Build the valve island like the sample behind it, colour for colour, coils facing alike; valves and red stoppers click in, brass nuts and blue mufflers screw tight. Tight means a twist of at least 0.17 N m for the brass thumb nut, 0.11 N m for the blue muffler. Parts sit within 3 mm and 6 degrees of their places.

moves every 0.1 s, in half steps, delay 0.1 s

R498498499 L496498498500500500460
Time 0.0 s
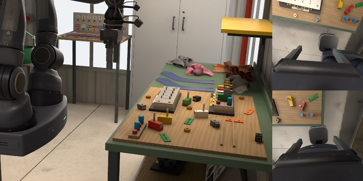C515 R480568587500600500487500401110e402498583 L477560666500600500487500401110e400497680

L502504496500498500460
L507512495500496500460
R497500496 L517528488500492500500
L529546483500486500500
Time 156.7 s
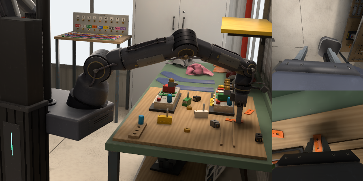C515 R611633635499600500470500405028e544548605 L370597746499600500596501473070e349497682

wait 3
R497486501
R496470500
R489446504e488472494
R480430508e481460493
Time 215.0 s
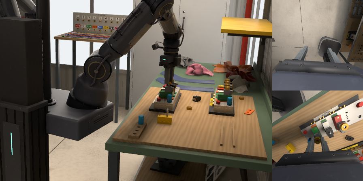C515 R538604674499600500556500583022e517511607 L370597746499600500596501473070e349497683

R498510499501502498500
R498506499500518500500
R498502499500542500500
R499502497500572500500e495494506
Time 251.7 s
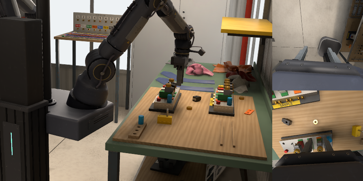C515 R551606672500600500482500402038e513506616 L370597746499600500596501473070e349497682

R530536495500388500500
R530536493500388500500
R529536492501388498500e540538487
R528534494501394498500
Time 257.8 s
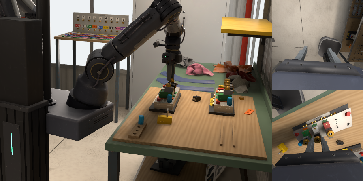C515 R541603686499600500549500587023e526517615 L370597746499600500596501473070e349497682

R501508498
R498510499
R498510499
R498510499501502498500
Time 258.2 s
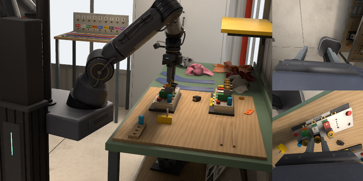C515 R541605686499600500549500587023e527518615 L370597746499600500596501473070e349497682

R499504497500520500500
R499502497500542500500e499498502
R499502497500570500500
R500502496500596500500
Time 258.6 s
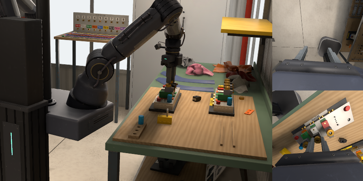C515 R541606686500600500565500576022e527518615 L370597746499600500596501473070e349497682

R500502496500610500500
R498502495500612500500
R498502495499610502500e487488512
R497502496499612502500
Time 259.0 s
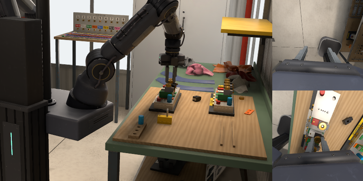C515 R541606686500600501600500509022e523514618 L370597746499600500596501473070e349497683

R497502496499612502500
R497502496500612500500
R497502496499614502500e488490510
R497502496499612502500
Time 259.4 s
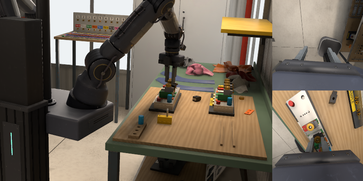C515 R541606686500600501576500435022e520511620 L370597746499600500596501473070e349497682

R497502496499610502500
R497502496499612502500
R497502496499612502500e493494510
R497502496497612501500
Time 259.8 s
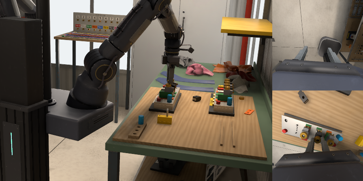C515 R541606686499600501517501401022e517509622 L370597746499600500596501473070e349497682

R497502496499614502500
R497502496499612502500
R497502496499612502500
R497502496497612501500e495498511
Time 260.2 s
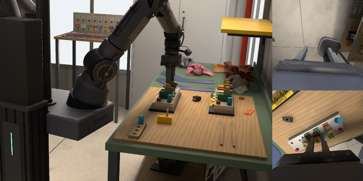C515 R541606687500600501434501425022e515507624 L370597746499600500596501473070e349497682

R497502496497612501500
R498502499499608502500
R498502499499588502500
R496502498499560502500
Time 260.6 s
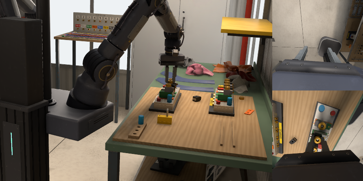C515 R541606687500600501400500492022e513506626 L370597746499600500596501473070e349497682

R496502498500534500500
hold
hold
hold
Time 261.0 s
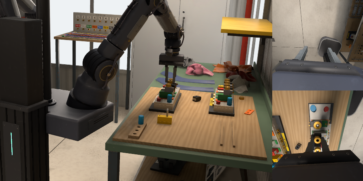C515 R541606687500600500401500513022e512506627 L370597746499600500596501473070e349497682

R496502498500500500510
hold
hold
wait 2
R499498497
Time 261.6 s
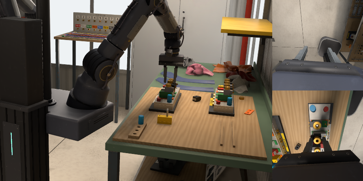C515 R541607687500600500401500513032e512506627 L370597746499600500596501473070e349497682

R499498497500488500500
R499498497500466500500
R499498497500436500500
R499498497500406500500e514508489
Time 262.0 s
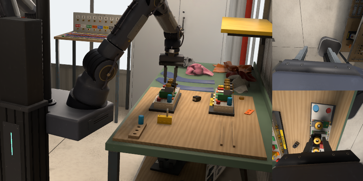C515 R541607687500600500400500503032e512506627 L370597746499600500596501473070e349497682

R501498498500388500500
R501498498500380500500
R498498499500380500500
R499500497500380500500
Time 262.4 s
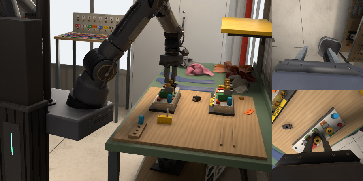C515 R541607687500600500433500426032e515507625 L370597746499600500596501473070e349497682

R499500497500382500500e515510488
R499498497500378500500
R499498497502380501500
R501498498503378499500
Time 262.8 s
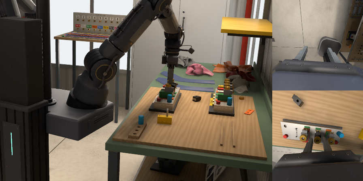C515 R541606687499600500512500401032e517509623 L370597746499600500596501473070e349497682

R501498498501382498500e515514488
R498498499501382498500
R499498497500382500500
R499498497500378500500
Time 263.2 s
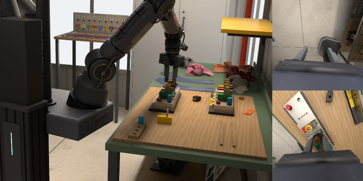C515 R541606686500600501576501435032e520511620 L370597746499600500596501473070e349497682

R499498497500378500500e520518488
R498498499501380498500
R498498499501380498500
R498498499501380498500e520520488
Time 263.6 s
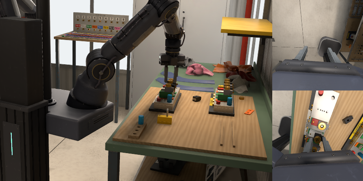C515 R541606686499600500599501516032e523514618 L370597746499600500596501473070e349497682

R498500499500380500500
R499500497500382500500
R499500497501380498500e521526486
R499498497501382498500
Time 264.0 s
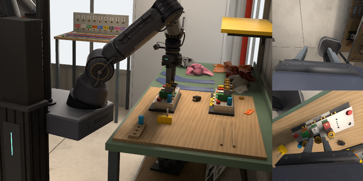C515 R541606686499600500543500590032e527518615 L370597746499600500596501473070e349497682

R498498499500380500500
R500498500500380500500e524530488
R501500498501382498500
R499500497501380498500
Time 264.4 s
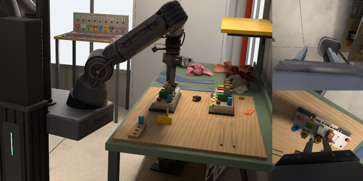C515 R541606686499600500459500591032e532524612 L370597746499600500596501473070e349497682

R496498498500394500500e521532490
R498498499500418500500
R500500500500448500484
hold
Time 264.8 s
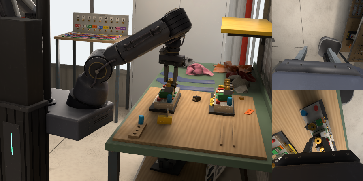C515 R541606686500600500410500545032e536530610 L370597746499600500596501473070e349497682

hold
R496498498500500500500
hold
R499498497
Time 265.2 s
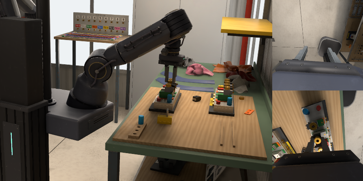C515 R541606687499600500408500540024e536531610 L370597746499600500596501473070e349497682

R499498497500512500492
R499498497500534500500
R499498497500564500500
R499498497500594500500e485476508
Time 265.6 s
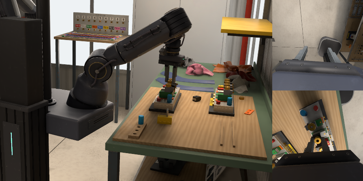C515 R541606687499600500416499554024e535530610 L370597746499600500596501473070e349497682

R499498497500612500500
R499498497500618500500
R501498498498622499500e479472514
R501498498497622501500
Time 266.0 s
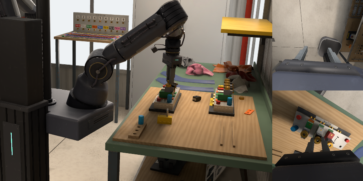C515 R541606686499600501468499595024e531524612 L370597746499600500596501473070e349497682

R499498497499620502500
R500498496500618500500
R500498496498618499500e482478513
R499498497497622501500
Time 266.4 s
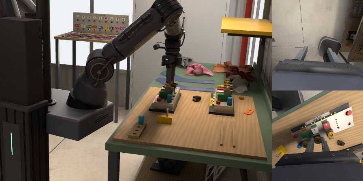C515 R541606687500600501561499580024e527518615 L370597746499600500596501473070e349497682

R499498497499622502500
R499498497499620502500
R499498497499620502500e487486513
R499498497499618502500
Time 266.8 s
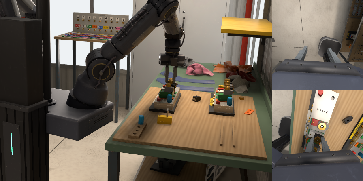C515 R541606687500600501600500505024e523514618 L370597746499600500596501473070e349497682

R499498497499620502500
R499498497497620501500
R499498497497618501500e487492512
R499498497500618500500
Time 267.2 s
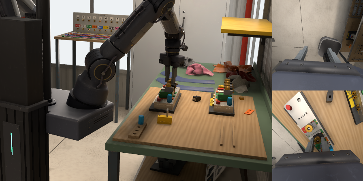C515 R541607687499600500569501427024e520511621 L370597746499600500596501473070e349497682

R499498497500620500500
R499498497500620500500
R499498497497620501500
R499500497497618501500e493494510
